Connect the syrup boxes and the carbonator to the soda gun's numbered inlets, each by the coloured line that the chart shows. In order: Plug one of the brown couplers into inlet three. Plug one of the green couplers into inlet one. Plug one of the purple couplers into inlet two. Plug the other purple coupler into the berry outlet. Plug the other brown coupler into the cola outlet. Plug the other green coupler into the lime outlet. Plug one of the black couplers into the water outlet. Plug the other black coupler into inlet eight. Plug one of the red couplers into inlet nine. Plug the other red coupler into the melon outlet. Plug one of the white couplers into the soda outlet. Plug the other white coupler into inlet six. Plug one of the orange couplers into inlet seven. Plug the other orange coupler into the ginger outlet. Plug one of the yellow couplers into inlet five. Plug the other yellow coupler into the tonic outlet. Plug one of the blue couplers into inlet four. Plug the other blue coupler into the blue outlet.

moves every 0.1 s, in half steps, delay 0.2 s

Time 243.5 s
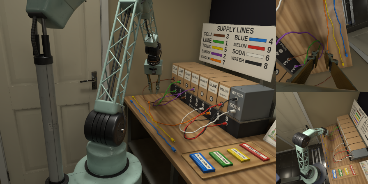C519 R534630635508594532402502520025e496470527

R479554545506484503500
R492538523
R499522508
R499516506
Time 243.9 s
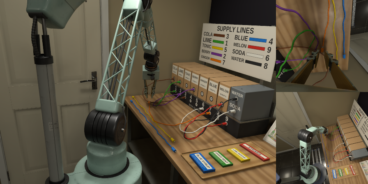C519 R527644650501595533400501501025e499479543

R499508504
R500504500
R500502500
hold
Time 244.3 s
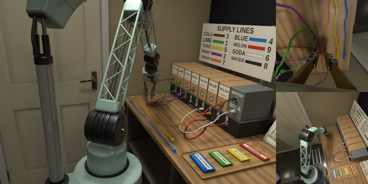C519 R527647651501594534400501500025e500481545

hold
hold
R500522500
R500542500500502502500
R502548502
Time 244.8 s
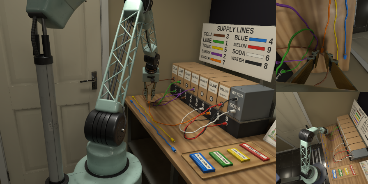C519 R527647651501594534400501501025e500481546

R500536500500502500500
R500522502
R500510502
R500502498
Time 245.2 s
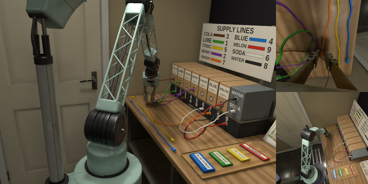C519 R527656651500594534400500502025e502485551

hold
hold
R500502500500500500475
hold
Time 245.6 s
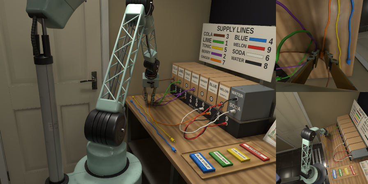C519 R527657651501594534400500502025e502486552

hold
hold
hold
hold
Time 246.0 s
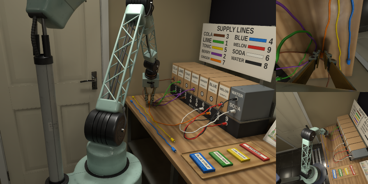C519 R527657651501594534400500502014e502486552

R500478500
R502452498500502500500
R509424491500506500500
R520414485498510500500
R537412471498520500500
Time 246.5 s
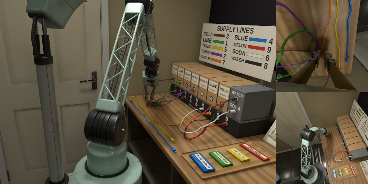C519 R527652651501594535400500503014e501483549

R552424461498530500500
R563440455498534500500
R568452452498536500500
R568466450498536498500
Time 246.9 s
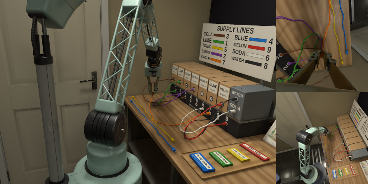C519 R534634645506594534401500517014e499474535

R568476450498538498500
R568486452498538498500
R568492450496538497500
R568496452496538497500
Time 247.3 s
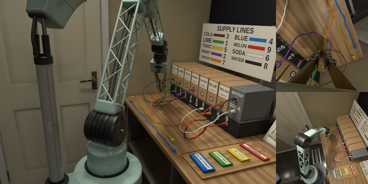C519 R549625634514594532410498543014e500470525

R568498452496538497500
R568498450496536497500
R568496450498536498500
R570492452498538498500
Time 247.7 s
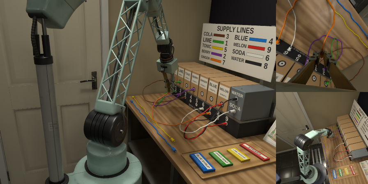C519 R564624623521594526425498566014e504468521

R570490452496538497500
R570484452496538497500
R574484454497536495500
R582492468497530495500
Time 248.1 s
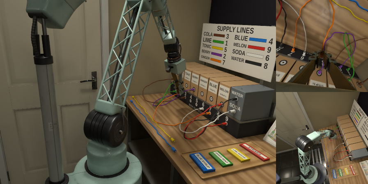C519 R579622613527594519446498584014e507468518

R585502485498524498500
R567508498498514498500
R540510506
R521508507
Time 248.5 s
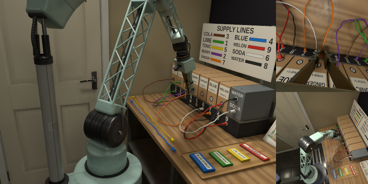C519 R596620605531594512466499594014e514470518

R513506506
R508502503
R504502501
hold
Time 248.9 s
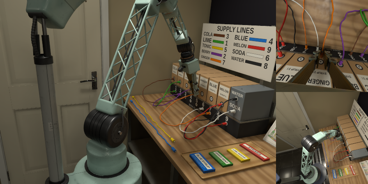C519 R602622607532594511468500595014e518472521

hold
hold
R515500506
R529500510
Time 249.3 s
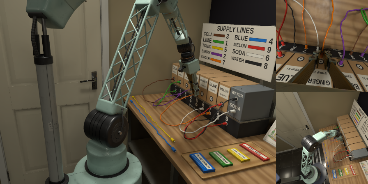C519 R602622607532594511468500595014e518473521

R527500508
R517498505
R516498504
R516502504
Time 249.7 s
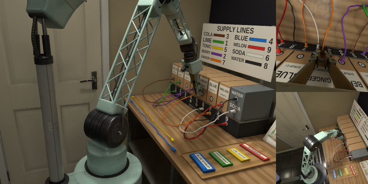C519 R607622608532594511468500595014e521474523

R517500507
R519500507
R519500507
hold
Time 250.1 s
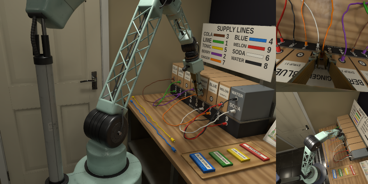C519 R609622609531594510468500595014e522475524

hold
R504500501
R498500500
R496500497
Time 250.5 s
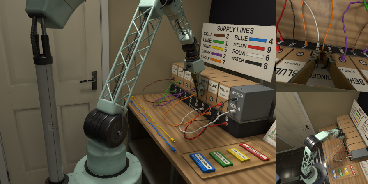C519 R610622609531594510468500595014e523476524

hold
hold
R500500498498502500500
R502500498498502498510
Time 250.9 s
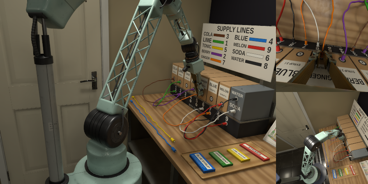C519 R610622609532594512468499595014e522475523

R502500500
hold
hold
hold
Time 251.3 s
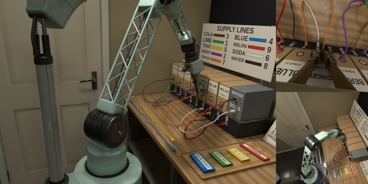C519 R610622609533594511469500595023e522475524

hold
R486482496
R470464487
R450454470500508500500
R440464455500518502500
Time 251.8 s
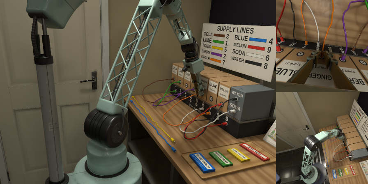C519 R609621609533594511469500595025e521475523

R444486443500526502500
R453510434498532502500
R458522431498536502500
R458522431498538502500
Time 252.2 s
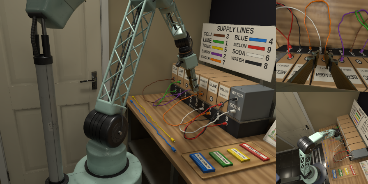C519 R599613602534594509477499597025e511467514

R460522431498538502500
R460524431495538503500
R458520429495538503500
R460522429495536503500
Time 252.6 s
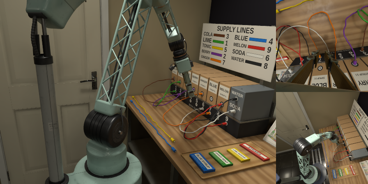C519 R588618585535594499507498600025e506464510

R458524431495536503500
R458524431498538502500
R458522431498538502500
R458522431497538504500
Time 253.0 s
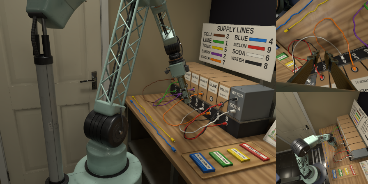C519 R579623569533594489534499594025e503463507

R458522431497538504500
R458522431495536503500
R460522431495536503500
R460522431498538502500
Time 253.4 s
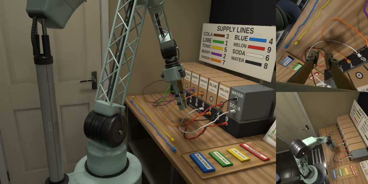C519 R570628554529594481559498581025e501461504

R458522431498538502500
R458522431497538504500
R460522431497536504500
R460524431497536504500
